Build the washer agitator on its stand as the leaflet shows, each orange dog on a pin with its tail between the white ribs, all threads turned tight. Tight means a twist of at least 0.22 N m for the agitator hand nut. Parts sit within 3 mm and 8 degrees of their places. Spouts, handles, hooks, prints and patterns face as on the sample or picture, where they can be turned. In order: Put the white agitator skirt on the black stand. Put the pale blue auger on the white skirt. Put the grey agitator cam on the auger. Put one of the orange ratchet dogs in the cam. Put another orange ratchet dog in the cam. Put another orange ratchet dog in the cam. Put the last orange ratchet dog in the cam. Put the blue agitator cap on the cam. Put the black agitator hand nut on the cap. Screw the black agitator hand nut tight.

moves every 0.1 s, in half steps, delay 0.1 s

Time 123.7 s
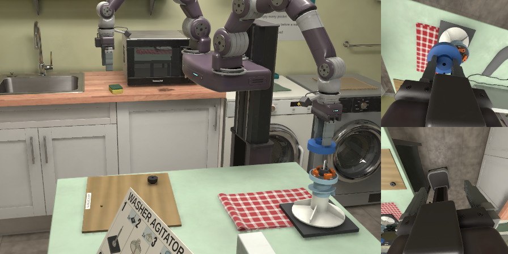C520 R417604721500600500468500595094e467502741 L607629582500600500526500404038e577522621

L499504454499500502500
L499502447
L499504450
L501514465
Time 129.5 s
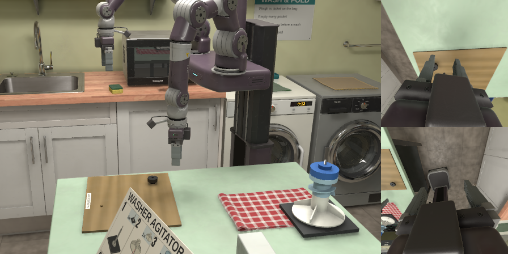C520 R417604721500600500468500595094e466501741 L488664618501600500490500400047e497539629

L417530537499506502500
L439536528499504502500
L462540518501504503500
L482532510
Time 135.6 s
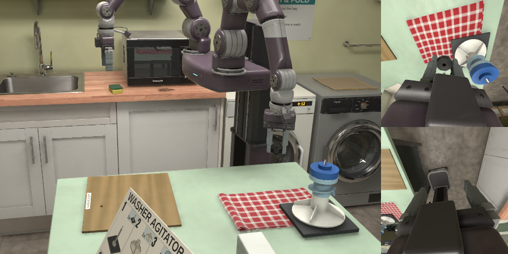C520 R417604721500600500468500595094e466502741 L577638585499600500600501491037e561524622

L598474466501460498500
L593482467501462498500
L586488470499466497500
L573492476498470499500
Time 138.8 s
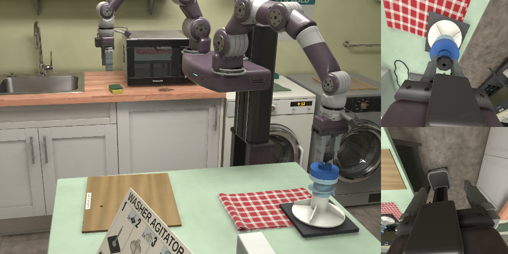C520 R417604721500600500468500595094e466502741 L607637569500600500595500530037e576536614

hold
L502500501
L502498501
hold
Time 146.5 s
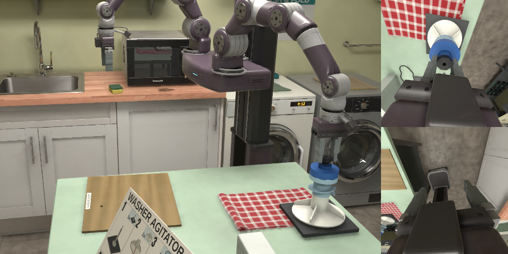C520 R417604721500600500468500595094e466501741 L607638569500600500600500499036e577537613

L502498504498616499500
L502498504500616500500
L502498504499618497500
Re498500499 L503498502499618497500e496506502
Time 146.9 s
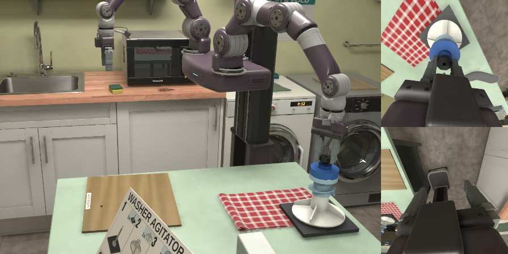C520 R417604721500600500468500595094e466501741 L607638569499600500567501425036e577536613

L503498502499616497500
L503498502499618497500
L503498502499616497500
L504498500498616499500
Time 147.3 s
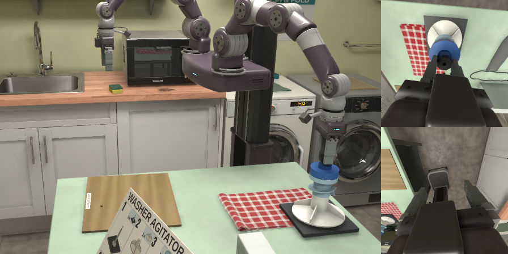C520 R417604721500600500468500595094e466501741 L607639569500600500488500401036e577537614

L504498500498616499500
L503498499498616499500
L503498499498616499500
L503498499498618499500
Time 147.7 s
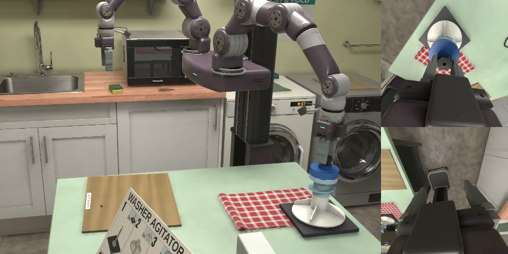C520 R417604721500600500468500595094e466501741 L607639569499600500425500433036e577537614

L503498499498616499500
L503498499498616499500
L502498501498616499500
L502498501498616499500
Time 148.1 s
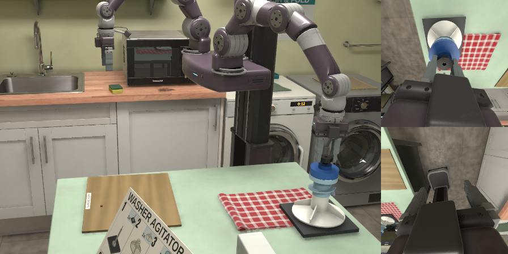C520 R417604721500600500468500595094e466501741 L607639569499600501402499522036e577537613

L502498501498616499500
L502498501497618498500
L502498501497616498500
L500498500498618496500
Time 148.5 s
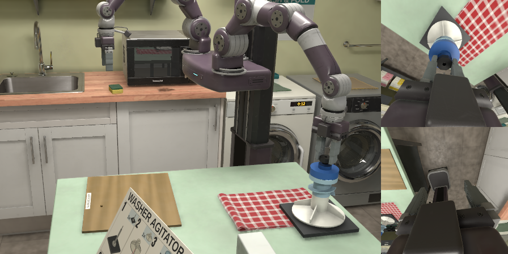C520 R417604721500600500468500595094e466501741 L607639569499600500451499587036e577537613

L500498500498616496500
L500498500497616498500
L501498503498590499500
L501498503498548499500
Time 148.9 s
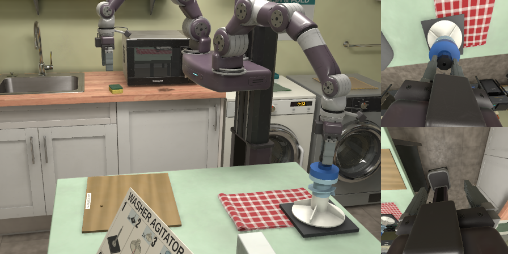C520 R417604721500600500468500595094e466501741 L607639569500600501530499595036e577537613

L501498503498514499500
hold
hold
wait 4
L501498503498500499511
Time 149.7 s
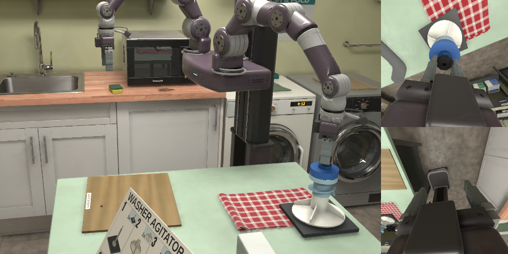C520 R417604721500600500468500595094e466501741 L607639569500600501541499591036e577537613

hold
hold
hold
L499498502500474500500
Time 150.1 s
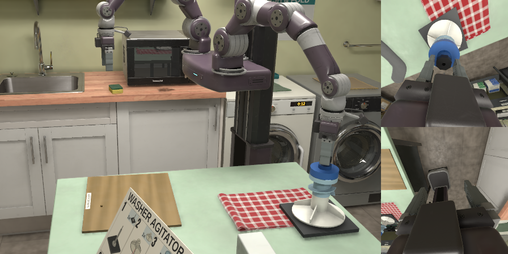C520 R417604721500600500468500595094e466501741 L607639569500600500541500591047e577537613

Re499500502 L499498502500430500500e498506503
L499498502499398502500
L501498503499386502500
L501498503500384500500
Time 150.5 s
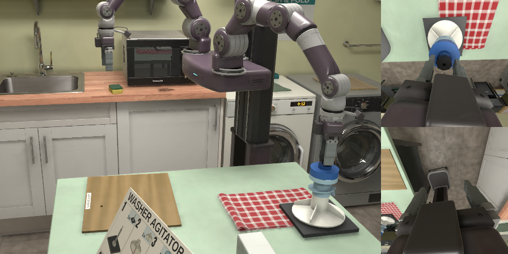C520 R417604721500600500468500595094e466501741 L607639569500600500490500600047e577537614

L501498503500384500500
L499498502500382500500
L499498502500382500500
L499498502500384500500
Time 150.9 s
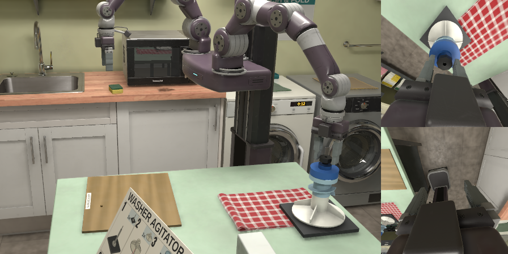C520 R417604721500600500468500595094e466501741 L607639569500600500414500551047e577537614

L501498503499382502500
L501498503499386502500
L501498503499384502500
L499498502500384500500
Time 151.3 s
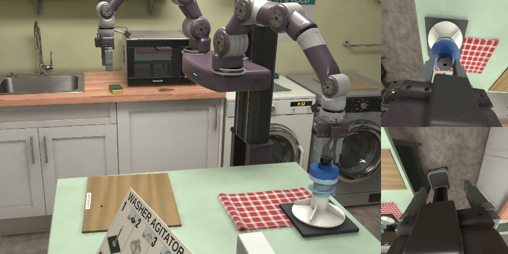C520 R417604721500600500468500595094e466501741 L607639569500600500402500480047e577537614

L499498502500382500500
L499498502499382502500
L501498503499384502500
L501498503499384502500
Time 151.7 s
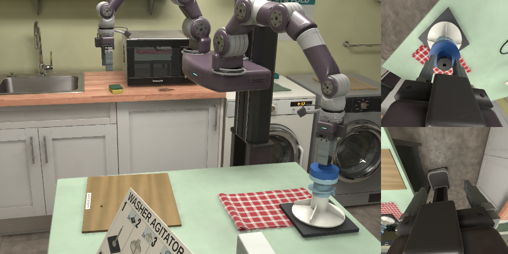C520 R417604721500600500468500595094e466501741 L607639569500600500459500409047e577537614

L501498503500384500500
Re499500502 L499498502500384500500e498506503
L498498503499384502500
L499498502499384502500
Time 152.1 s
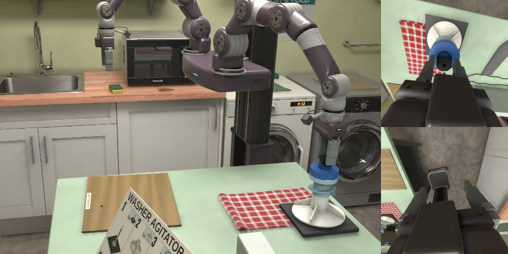C520 R417604721500600500468500595094e466501741 L607639569500600500539500408047e577537614

L501496503500382500500
L501498503500384500500
L501498503500382500500
L499498502500382500500
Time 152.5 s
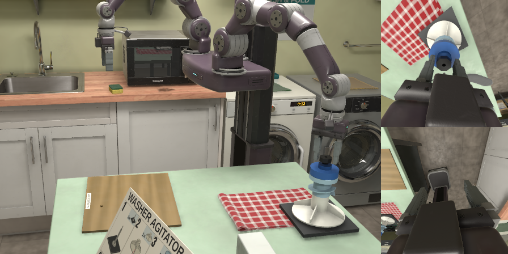C520 R417604721500600500468500595094e466501741 L607639569500600500591500458047e577537614

L499498502500384500500
L499498502500408500500
L501498503500452500500
hold
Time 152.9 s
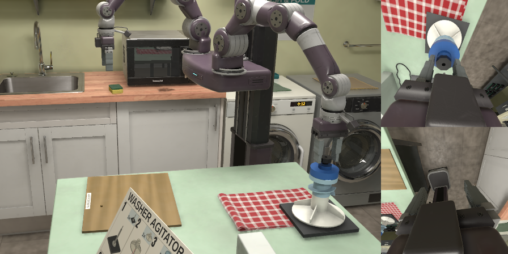C520 R417604721500600500468500595094e466501741 L607639569500600500595500530047e577537613

hold
L499498502500502500460
L499498502500502500460
L501498503498500499461
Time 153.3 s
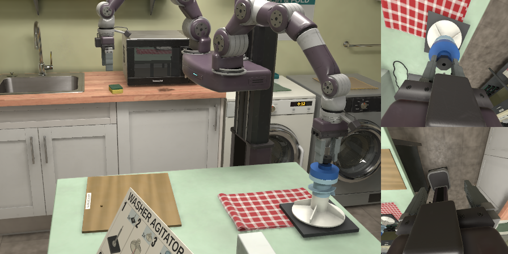C520 R417604721500600500468500595094e466501741 L607639569500600500595500530037e577537613

hold
L501498503499526502500
L501498503500570500500
L501498503500602500500
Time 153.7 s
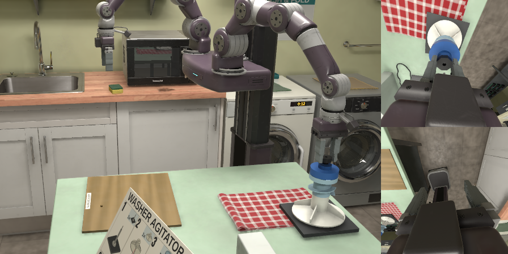C520 R417604721500600500468500595094e466501741 L607639569500600500600500509037e577537614

L501498503500614500500
L502498504500616500500
L502498504500618500500
L502498504499618497500
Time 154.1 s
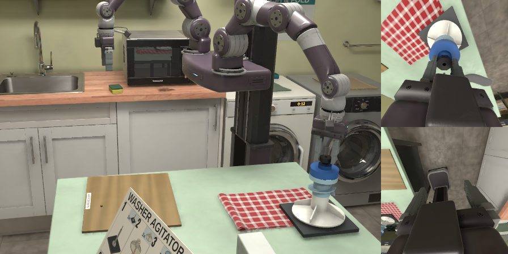C520 R417604721500600500468500595094e466501741 L607639569499600500581500441037e577537613

L502498504499618497500
L503498502499616497500
L503498502499616497500
Re498500499 L503498502499618497500e496508502
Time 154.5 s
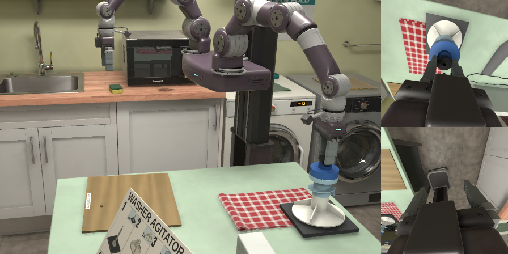C520 R417604721500600500468500595094e466501741 L607639569499600500499500400037e577537613

L503498502499616497500
L503498502499618497500
L503498502499618497500
L503498502499616497500
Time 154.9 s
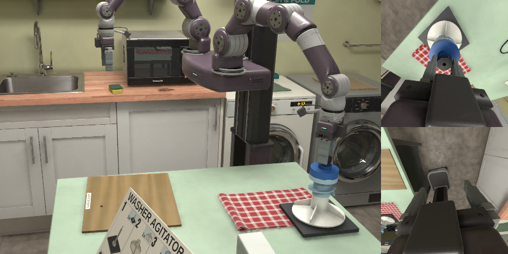C520 R417604721500600500468500595094e466501741 L607639569500600500433500426037e577537614

L503498502499618497500
L503498502499618497500
L502498501499616497500
L502498501499618497500
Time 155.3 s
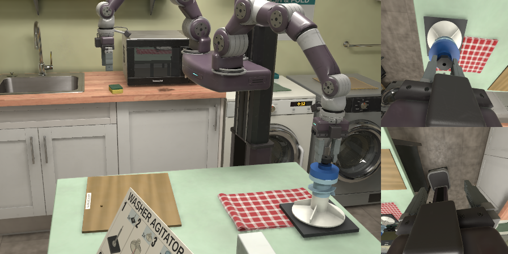C520 R417604721500600500468500595094e466501741 L607639569499600500400499501037e577537614

L502498501499618497500
L503498502498618496500
L503498502498616496500
L502498501498616496500
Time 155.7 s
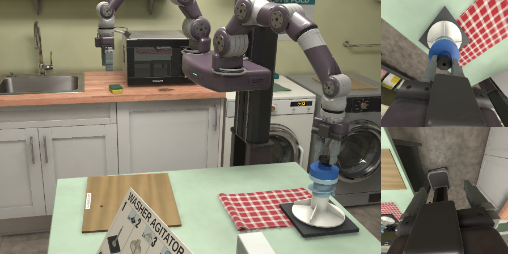C520 R417604721500600500468500595094e466501741 L607639569499600501434499575037e577537614

L502498501498616496500
L502498501497616498500
L501498503497616498500
L501498503498592499500
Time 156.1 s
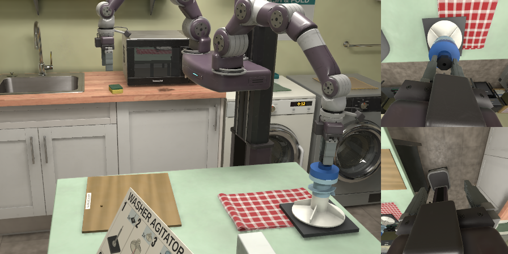C520 R417604721500600500468500595094e466501741 L607639569499600501511499599037e577537613

L501498503498548499500
hold
hold
L501498503498500499510
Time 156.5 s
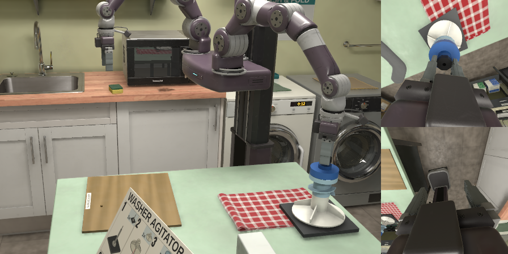C520 R417604721500600500468500595094e466501741 L607639569500600501541500591037e577537613

hold
hold
hold
L499498502500492500500
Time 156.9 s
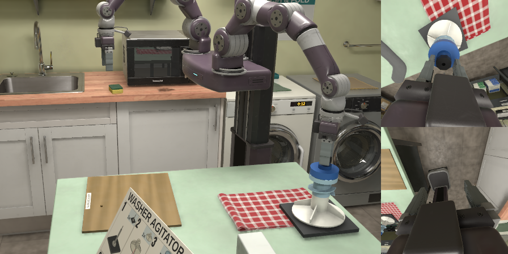C520 R417604721500600500468500595094e466501741 L607639569500600500542500591047e577537614

L499498502500454500500
L502498501499412502500
L501498503499388502500
L501498503500384500500
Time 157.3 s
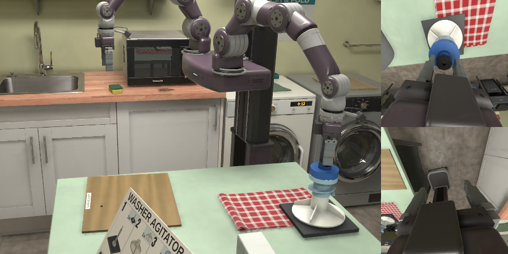C520 R417604721500600500468500595094e466501741 L607639569500600500490500600047e577537614

L499498502500382500500
L499498502500384500500
L499498502500384500500
L499498502499384502500
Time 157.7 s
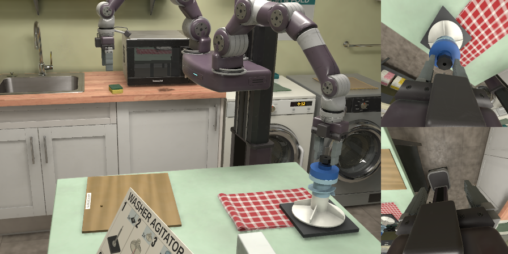C520 R417604721500600500468500595094e466501741 L607639569500600500419500559047e577537613

L501498503499384502500
L501498503499384502500
L500498504502384501500
L498498503502382501500
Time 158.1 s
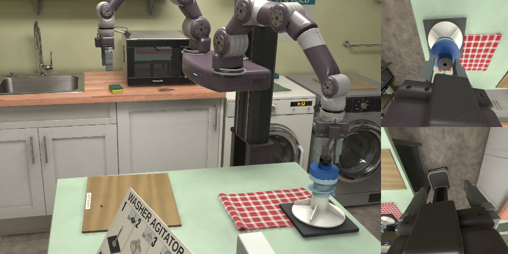C520 R417604721500600500468500595094e466501741 L607639569500600500400500491047e577536613

L499498502500382500500
L500498500499382502500
L501498503499384502500
L501498503500384500500
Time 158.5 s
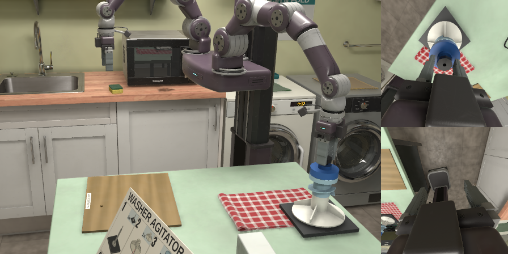C520 R417604721500600500468500595094e466501741 L607639569500600500449500414047e577537613

L501498503500384500500
L499498502500384500500
L499498502500384500500
L499498502500384500500
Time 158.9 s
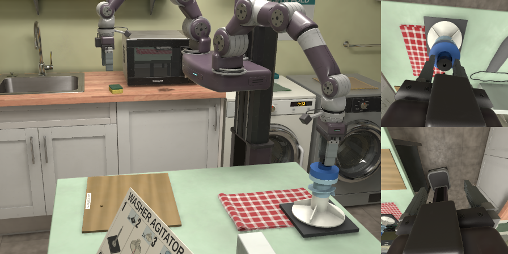C520 R417604721500600500468500595094e466501741 L607639569500600500520500402047e577536613

L501498503498384499500
Re499500502 L501498503498382499500e497506505
L501498503499384502500
L499496502499384502500
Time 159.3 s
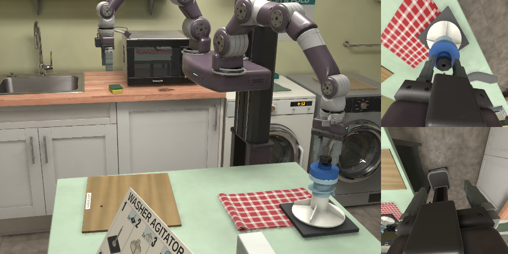C520 R417604721500600500468500595094e466501741 L607639569500600500586500449047e577537613

L499498502500384500500
L499498502500392500500
L501498503500430500500
L501498503500472500500
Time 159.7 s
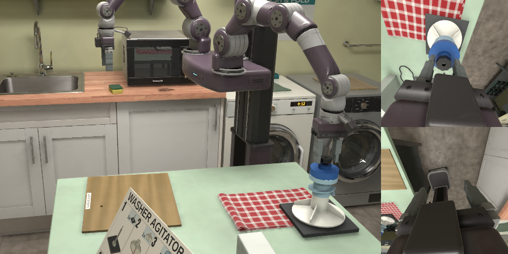C520 R417604721500600500468500595094e466501741 L607639569500600500596500528047e577537613

L501498503500496500500
L499498502500500500460
L499498502500500500460
L499498502500500500460
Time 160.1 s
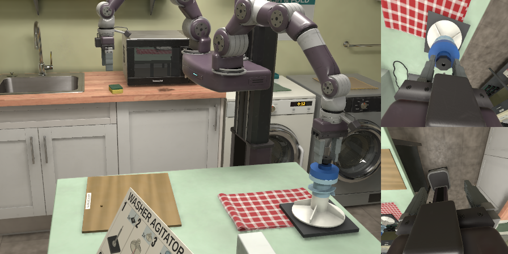C520 R417604721500600500468500595094e466501741 L607639569500600500595500530036e577537613

L502498501500500500490
L502498501498508499490
L502498504498548499490
L503498502500590500500
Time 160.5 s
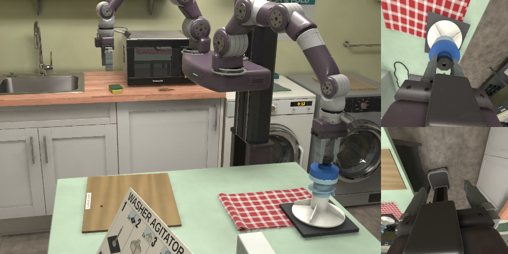C520 R417604721500600500468500595094e466501741 L607639569500600500597500525036e577537613

L502498501500612500500
L501498503498616499500
L502498504498616499500
L503498502499616497500
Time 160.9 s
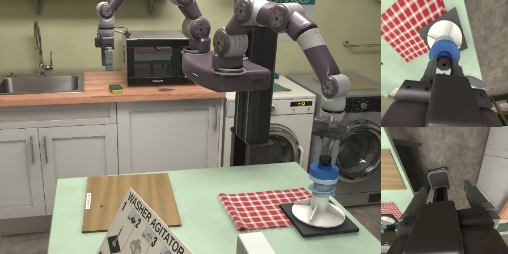C520 R417604721500600500468500595094e466501741 L607639569499600500580501440036e577537613

L502498501499616497500
L502498501499618497500
L501498503498616499500
L501498503498616499500
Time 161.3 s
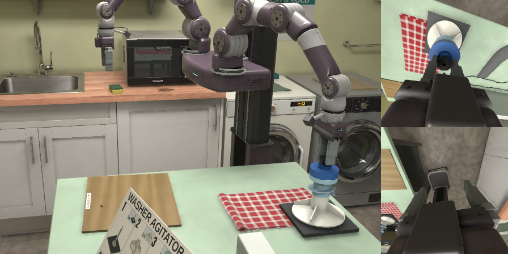C520 R417604721500600500468500595094e466501741 L607639569499600500509500400036e577537613

L501498503498616499500
L501498503498618499500
L501498503498616499500
L501498503499616497500
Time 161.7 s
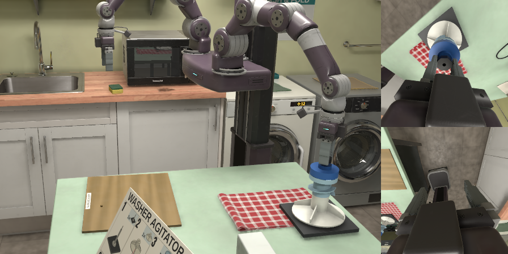C520 R417604721500600500468500595094e466501741 L607639569499600500432500426036e577537613

L501498503499616497500
L502498504499618497500
L502498504499618497500
L502498504499616497500
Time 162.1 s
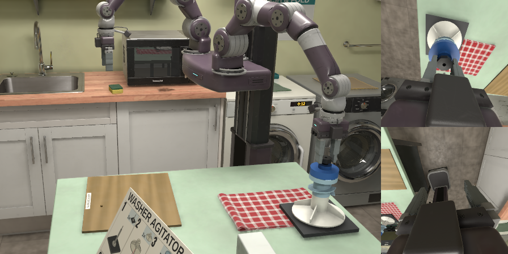C520 R417604721500600500468500595094e466501741 L607639569499600500400499501036e578536613

L503498502499618497500
L503498502499618497500
L502498501498616496500
L502498501498616496500
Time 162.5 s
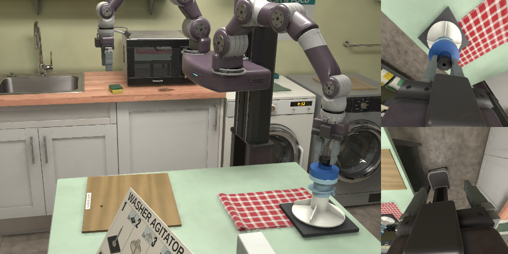C520 R417604721500600500468500595094e466501741 L607639569499600501434499575036e578537613

Re498500499 L503498502498616496500e495504504
L503498502497616498500
L502498501497616498500
L502498501497610498500
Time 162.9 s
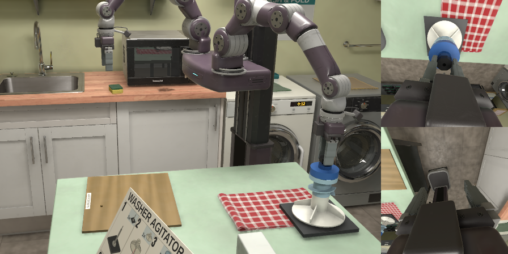C520 R417604721500600500468500595094e466501741 L607639569499600501501499600036e577537613

L502498501498570499500
L503498502498528499500
hold
hold
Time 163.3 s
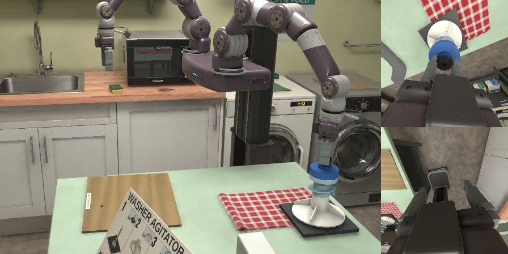C520 R417604721500600500468500595094e466501741 L607639569500600501542500591036e577537613

L502498501498498499511
hold
hold
hold
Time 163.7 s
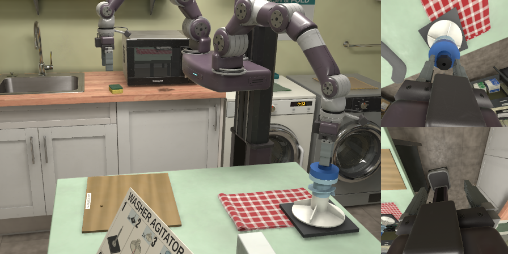C520 R417604721500600500468500595094e466501741 L607639569500600500542500591047e577537613

L499498502500492500500
L499498502500454500500
L501498503500412500500
L501498503499388502500
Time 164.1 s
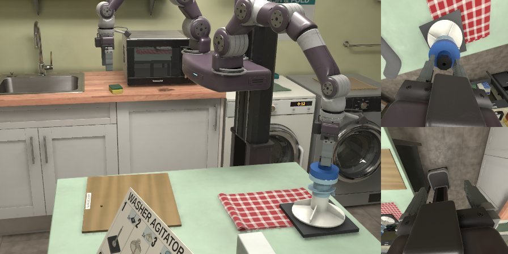C520 R417604721500600500468500595094e466501741 L607639569500600500521500598047e577537613

L501498503499382502500
L499498502500384500500
L498498503500384500500
L498498503500382500500
